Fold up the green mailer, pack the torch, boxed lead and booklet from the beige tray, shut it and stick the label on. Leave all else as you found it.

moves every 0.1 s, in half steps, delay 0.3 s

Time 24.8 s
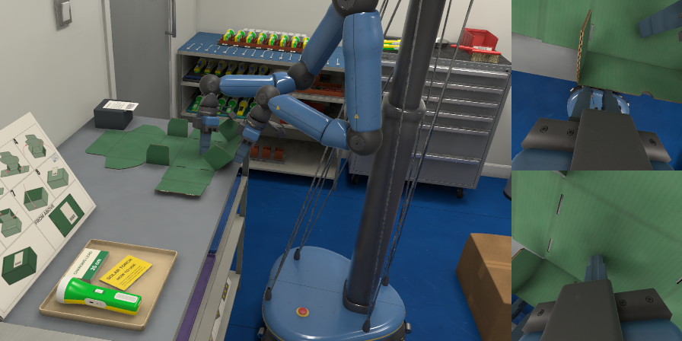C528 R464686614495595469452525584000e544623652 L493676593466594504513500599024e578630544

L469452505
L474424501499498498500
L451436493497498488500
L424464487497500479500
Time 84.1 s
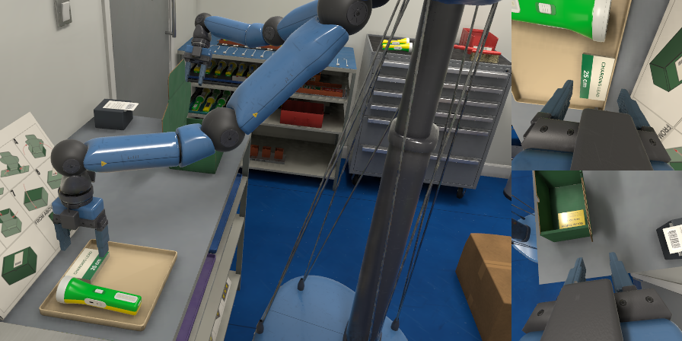C528 R448643672487582444401493512044e521588659 L411675464501600501402501519081e485607491

hold
hold
hold
L483496501503496516500
L466494502505494531500
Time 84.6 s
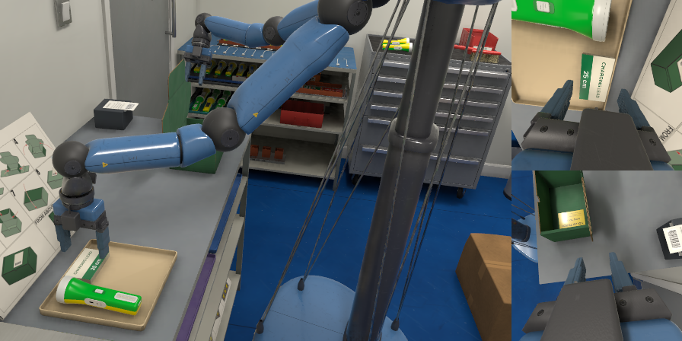C528 R448643672487582444401493512044e521588659 L411675465500600500402500519081e485607491

L466510502506494533500
L470526502505496526500
L483528501503498516500
L496520500
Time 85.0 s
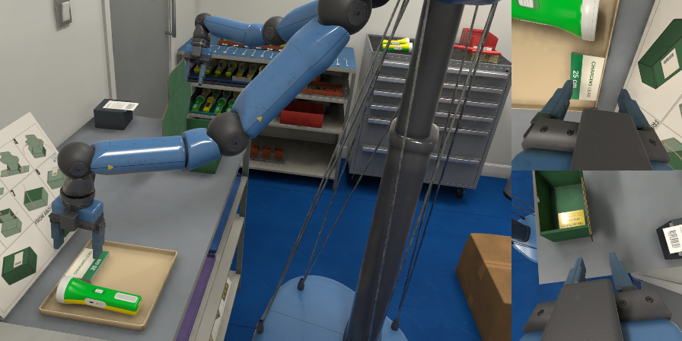C528 R448643672487582444401493512044e521588659 L406675465486599502402486516081e488610491

L513510499
L525504498
L533504494
L533500494
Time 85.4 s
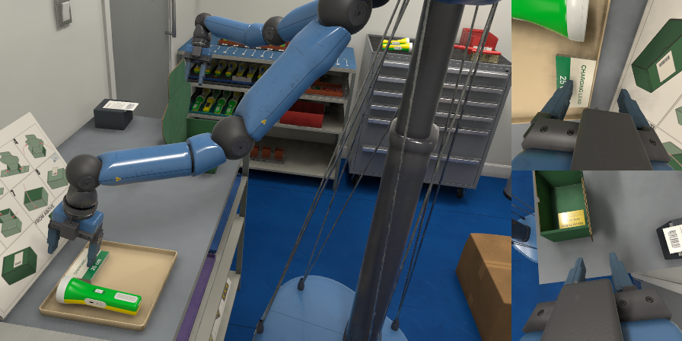C528 R448643672487582444401493512044e521587659 L404680465476597503404476514081e492612492

L524482496500500496500
L516462497498500490500
L518470496496500482500
L523492497496500476500
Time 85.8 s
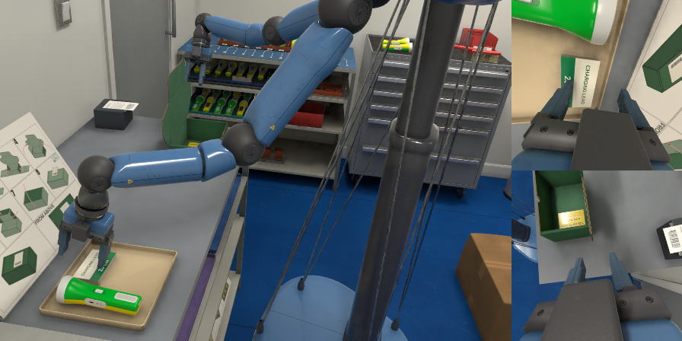C528 R448643672487582444401493512044e521588659 L410679464477597504404476514081e497616492

L523502497497500473500
L523504497498500475500
L514500498498500486500
L506498499
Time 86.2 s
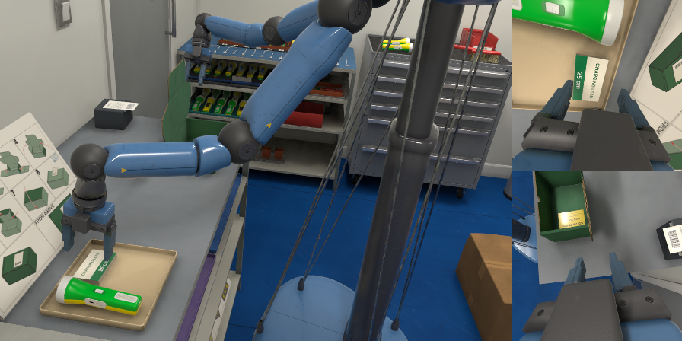C528 R448643672487582444401493512044e521588659 L415675463494600501401493514081e493613492

hold
hold
L500500500500500500492
hold
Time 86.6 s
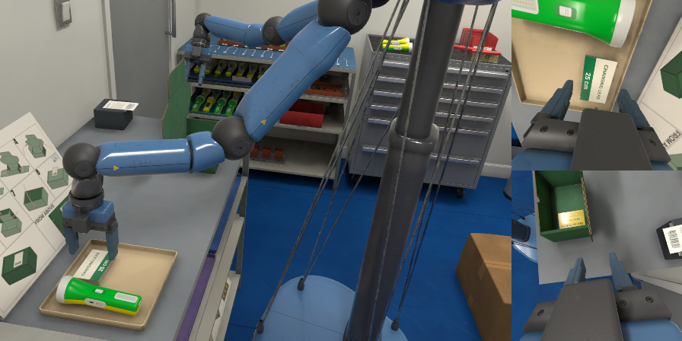C528 R448643672487582444401493512044e521588659 L416675463500600500401500514081e491612492

hold
hold
hold
hold
L500504500
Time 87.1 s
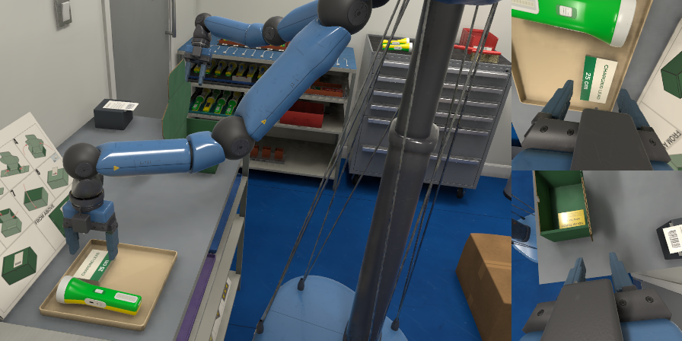C528 R448643672487582444401493512044e521588659 L416675463500600500401500514073e491612492

L502528499
L503550501
L503548501
L500532500
L500514500
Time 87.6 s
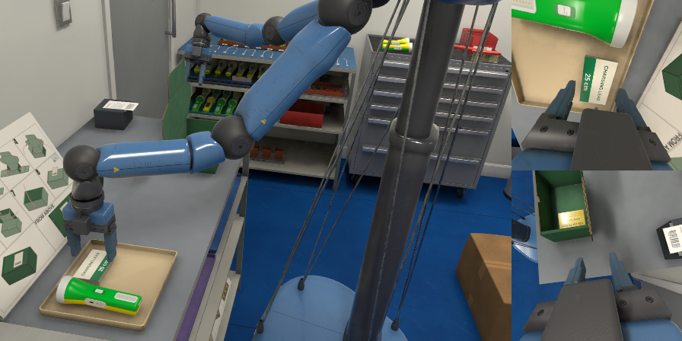C528 R448643672487582444401493512044e521588659 L417680463500600500401500514073e490611491

L500502500
hold
hold
L500498500500500500495
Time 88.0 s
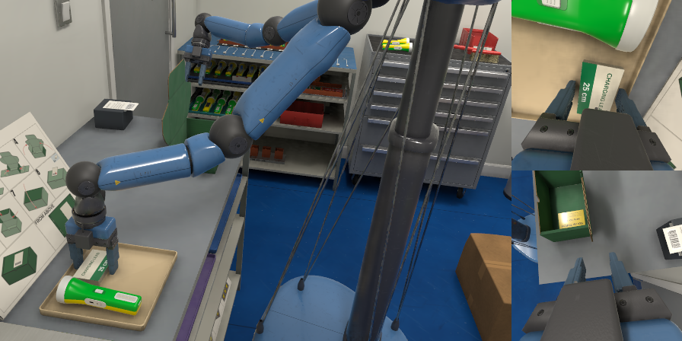C528 R448643672487582444401493512044e521588659 L417686463500600500401500514073e490611491

hold
L500500500
hold
L500498500500500500495
L500498500500500500495
L500500500500500500495
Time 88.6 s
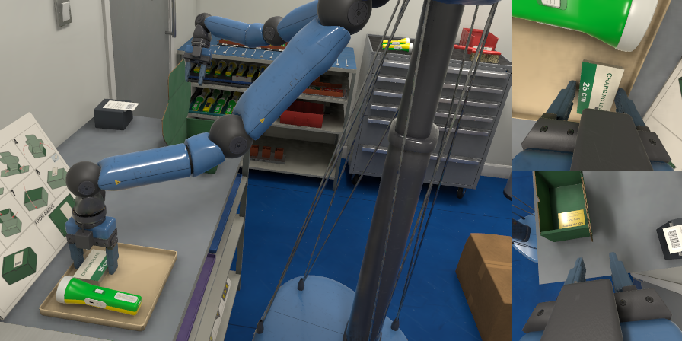C528 R448643672487582444401493512044e521588659 L417686463500600500401500514068e490611491

L502500499500500500495
L502500499500500500495
hold
L500492500
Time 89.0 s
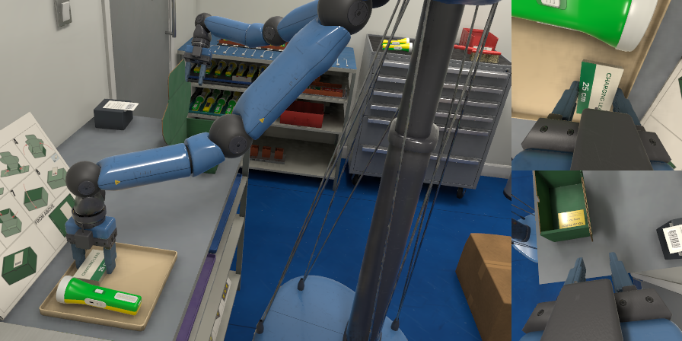C528 R448643672487582444401493512044e521587659 L417686463500600500401500514060e490610491

L500478500500500500495
L502454505500504500500
L505422515500508500500
L509406526500512500500
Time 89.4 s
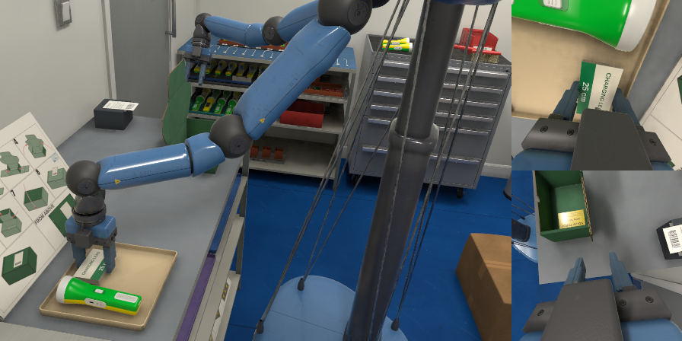C528 R448643672487582444401493512044e521588659 L417684463500600500401500514059e490611491

L515404539500518500500
L523422553500524500500
L531448570499528503500
L535472583497530508500
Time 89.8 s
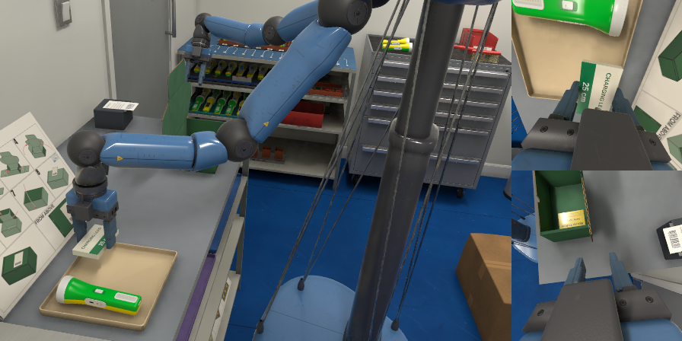C528 R448643672487582444401493512044e521587659 L418665469499600500403499524059e494615495

L537488589497532512500
L539498594497534512500
L543500597498534510500
L542500595500534509500
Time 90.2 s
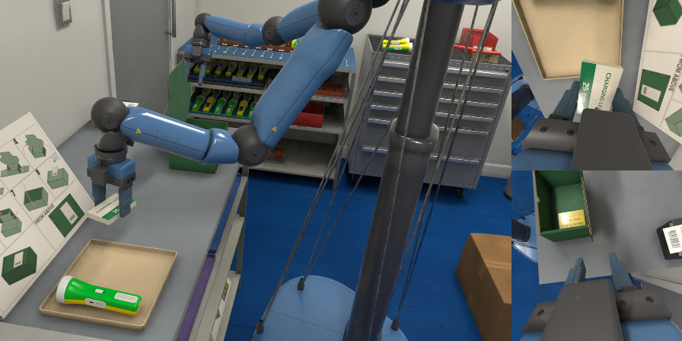C528 R448643672487582444401493512044e521587659 L425657486492600498411494545059e504623504

L542500595499534507500
L543500597500534504500
L543500597500534504500
L543502597500534504500
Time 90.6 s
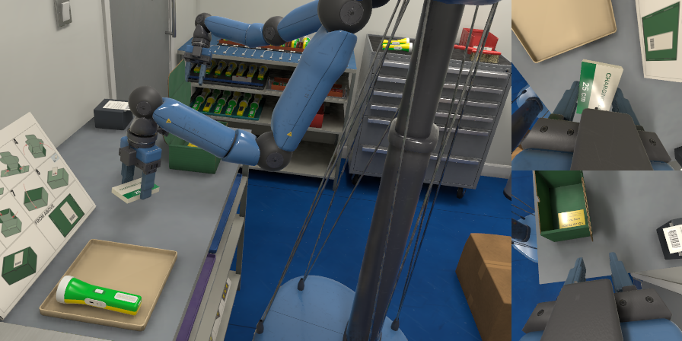C528 R448643672487582444401493512044e521587659 L435657507485599499426489567059e518629511

L543502597501534502500
L543500597501534502500
L543498597501534502500
L544500599500534500500
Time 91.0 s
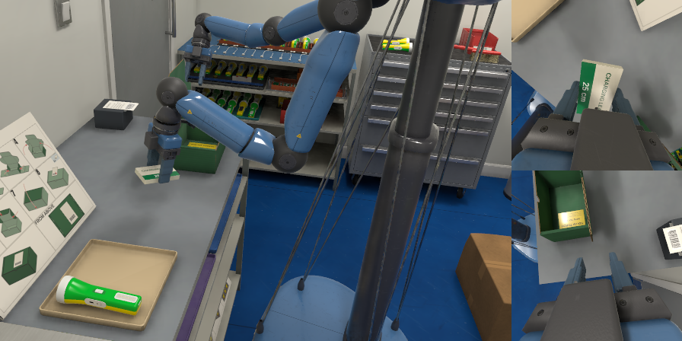C528 R448643672487582444401493512044e521587659 L444657529482598502446488584059e527631516

L541500598502532499500
L537500599501532497500
L532500602501530497500
L524500603499528498500
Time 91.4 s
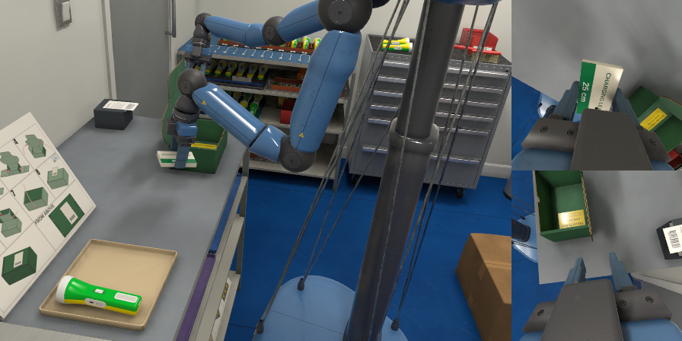C528 R448643672487582444401493512044e521587659 L453657551482598507470488595059e531632519

L514500605498526496500
L507500606498524495500
L505500605497522493500
L503506601493520490500
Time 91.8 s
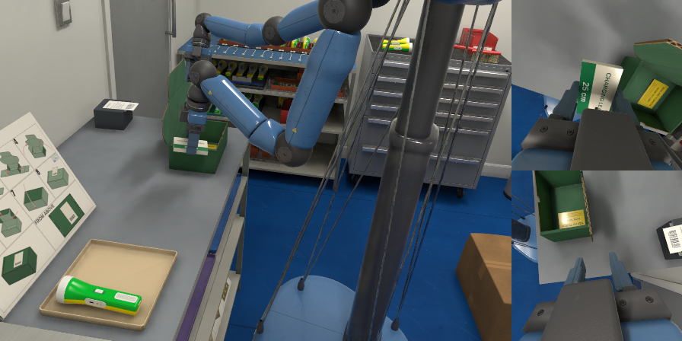C528 R448643672487582444401493512044e521588659 L459657574486599509491490599059e527630526

L504516594489520485500
L503538577487516486500
L499568553491512491500
L495590528496506495500
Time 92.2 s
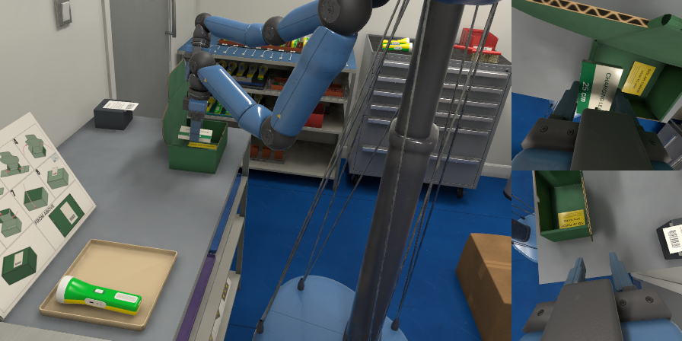C528 R448643672487582444401493512044e521588659 L460659596495600504507496600059e517624540

L493600510
L494584501
L495554498503500501500
L497526499
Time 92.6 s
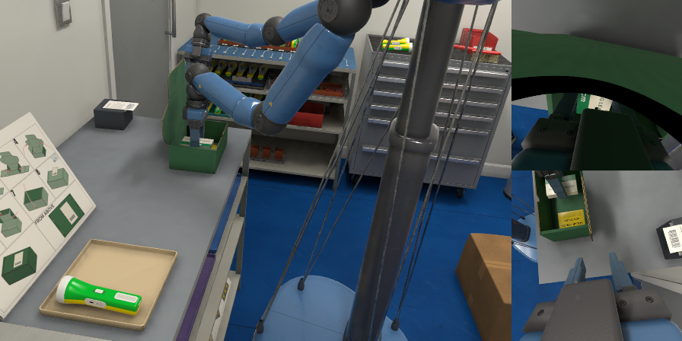C528 R448643672487582444401493512044e521588659 L459675604500600499512501599059e514621546

L499512498
L501506497
L500502500
hold
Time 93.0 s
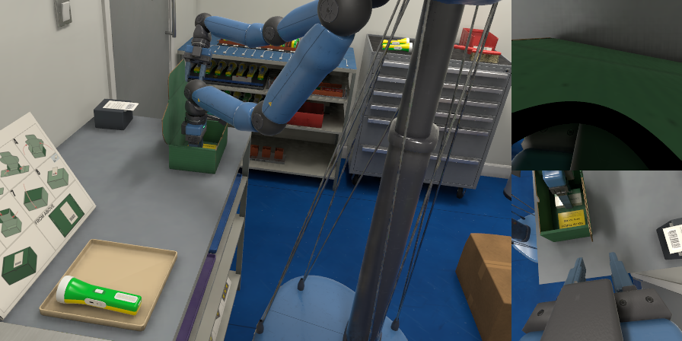C528 R448643672487582444401493512044e521588659 L459685604500600500512500599059e514620546

hold
hold
L500500500500500500512
hold
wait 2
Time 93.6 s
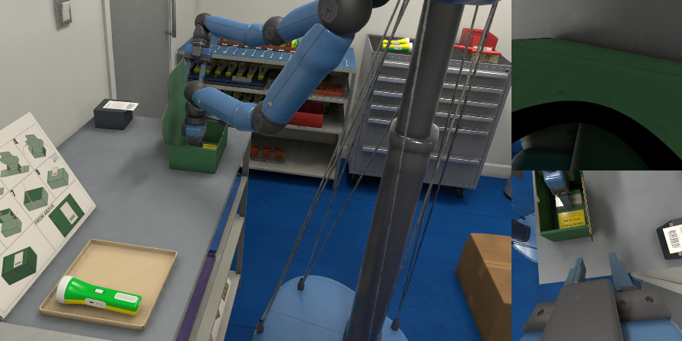C528 R448643672487582444401493512044e521587659 L459686604500600500512500599059e514620546

hold
hold
L502486499
L502464499
L502436499
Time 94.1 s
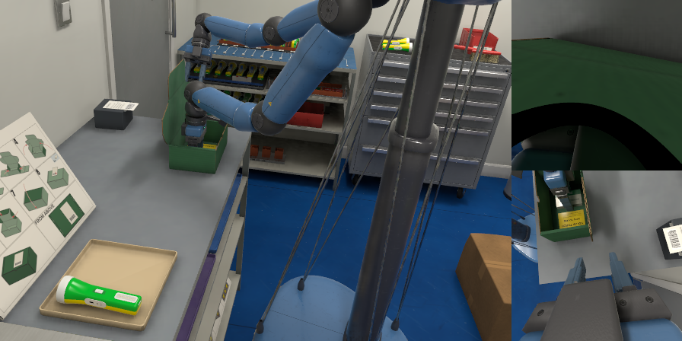C528 R448643672487582444401493512044e521587659 L459686604500600500512500599071e514620546

L505410498
L507402486502500504500
L505410467506500508500
L501432438509500511500
